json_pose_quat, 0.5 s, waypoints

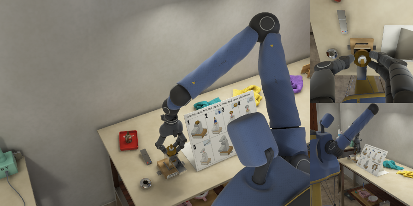R 539 -12 150, 0 0 -100, -18 -98 0, 38, tips 0 -30 175, 15 30 177, -15 31 177. Camera -303 623 1316, 64 -42 -64, -56 -83 -2
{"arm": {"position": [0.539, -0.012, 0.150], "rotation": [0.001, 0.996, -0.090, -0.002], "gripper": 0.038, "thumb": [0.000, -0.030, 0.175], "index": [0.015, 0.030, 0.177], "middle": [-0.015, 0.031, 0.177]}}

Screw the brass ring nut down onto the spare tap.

{"arm": {"position": [0.541, -0.013, 0.150], "rotation": [0.002, 0.833, -0.554, -0.003], "gripper": 0.023, "thumb": [0.000, 0.006, 0.159], "index": [0.015, 0.001, 0.167], "middle": [-0.015, 0.001, 0.166]}}
